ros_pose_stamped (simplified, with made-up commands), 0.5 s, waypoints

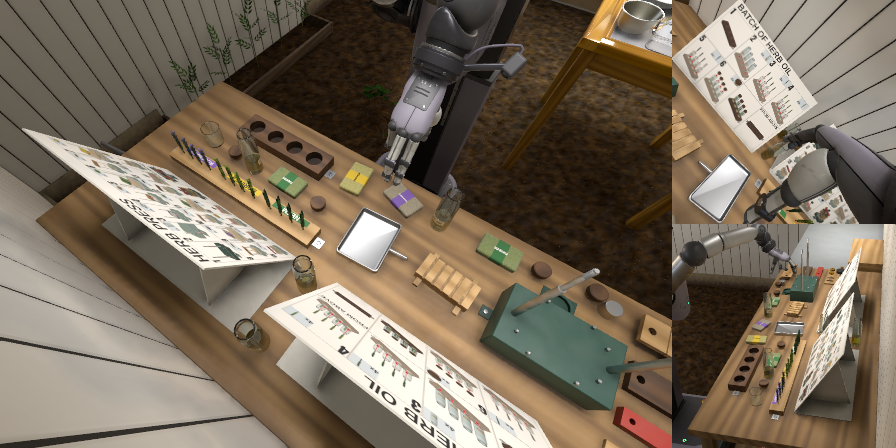R 537 120 272, 0 0 -100, 100 0 0, 81, tips 13 -11 103, 20 89 104, 5 90 105, -9 34 56. Base. Camera 873 214 652, -40 -27 -87, -56 83 0
pose: {position: {x: 0.5371, y: 0.1201, z: 0.2717}, orientation: {x: -0.707, y: -0.707, z: 0.000, w: 0.001}}
gripper: {position: 0.0806}
thumb: {thumb_x: 0.0126, thumb_y: -0.0106, thumb_z: 0.1032}
index: {index_x: 0.0199, index_y: 0.0889, index_z: 0.1043}
middle: {middle_x: 0.0052, middle_y: 0.0896, middle_z: 0.1053}
ring: {ring_x: -0.0087, ring_y: 0.0335, ring_z: 0.0561}
base: {forward: 0.0000, left: 0.0000, turn_left: 0.000}

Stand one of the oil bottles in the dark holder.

pose: {position: {x: 0.5370, y: 0.1206, z: 0.2717}, orientation: {x: -0.707, y: -0.707, z: -0.001, w: 0.001}}
thumb: {thumb_x: 0.0125, thumb_y: -0.0103, thumb_z: 0.1033}
middle: {middle_x: 0.0053, middle_y: 0.0896, middle_z: 0.1053}
ring: {ring_x: -0.0087, ring_y: 0.0336, ring_z: 0.0560}
base: {forward: 0.0202, left: 0.0930, turn_left: -0.016}
